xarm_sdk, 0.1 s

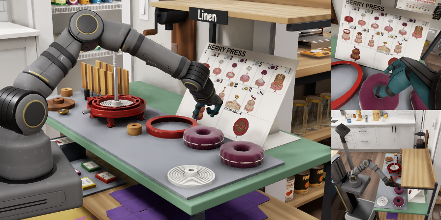R 610 84 102, -6 54 -84, 100 3 -5, 30, tips 13 10 104, 13 69 105, 5 36 62. Base. Camera -82 -1136 558, 40 87 -30, 91 -42 0
arm.set_servo_cartesian([609.9, 84.3, 102.3, -176.4, -32.7, 89.5])
arm.set_gripper_position(316)
arm.move_thumb(12.6, 9.9, 104.4)
arm.move_index(12.7, 68.5, 105.4)
arm.move_middle(5.3, 36.2, 62.2)
base.move(0.0, 0.0, 0.0)

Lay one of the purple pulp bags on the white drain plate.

arm.set_servo_cartesian([637.4, 16.2, 94.9, -175.4, -33.2, 81.0])
arm.set_gripper_position(314)
arm.move_thumb(12.5, 10.0, 104.4)
arm.move_index(12.7, 69.3, 105.3)
arm.move_middle(5.3, 36.2, 62.3)
